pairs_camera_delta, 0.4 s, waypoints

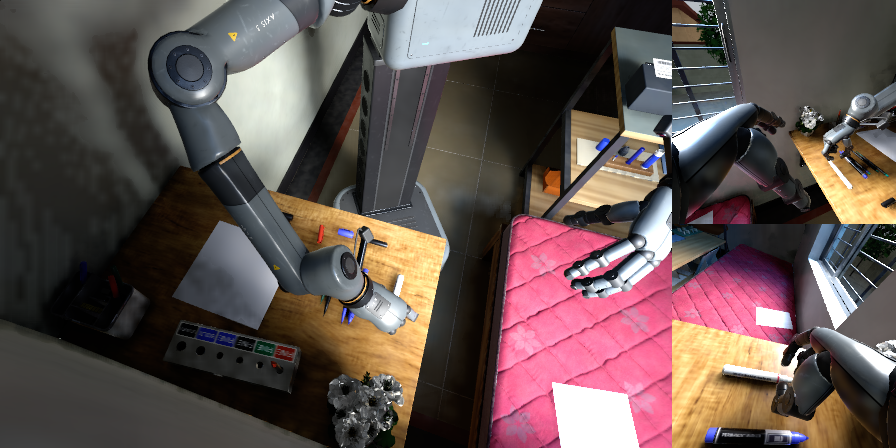R 106 170 726, 10 28 96, 80 55 -25, 12, tips 17 26 108, 26 66 109, 6 44 75, -13 40 67. L 365 35 541, -62 34 71, 34 -70 62, 96, tips 17 13 122, 29 -106 123, 6 -107 125, -18 -107 121. Base. Camera 754, -1 -51 -86

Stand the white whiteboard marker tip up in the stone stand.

R: position x=+11 y=+16 z=+29 rotation rx=+0.0 ry=-0.4 rz=-0.7 grip=+1 thumb thumb_x=+0 thumb_y=+0 thumb_z=+0 index index_x=+0 index_y=+0 index_z=+0 middle middle_x=+0 middle_y=+0 middle_z=+0 ring ring_x=+0 ring_y=+0 ring_z=+0 | L: position x=+0 y=+0 z=+0 rotation rx=+0.1 ry=+0.0 rz=+0.0 | base forward=+0 left=+0 turn_left=+0.0
